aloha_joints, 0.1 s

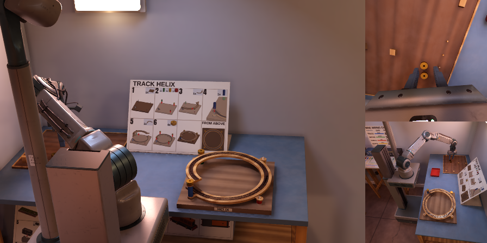R joints -61 65 -46 67 45 67 87, 568 404 79, -1 -2 -100, -95 -31 1, 36. Torso joints 593. Base. Camera -1141 -486 1039, 88 20 -44, 20 -98 -5
[-1.066, 1.134, -0.807, 1.163, 0.785, 1.162, 1.519, 0.33, 0.593, 0.000, 0.000, 0.000]

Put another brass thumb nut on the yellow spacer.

[-1.044, 1.179, -0.770, 1.119, 0.784, 1.131, 1.449, 0.33, 0.593, 0.000, 0.000, 0.000]
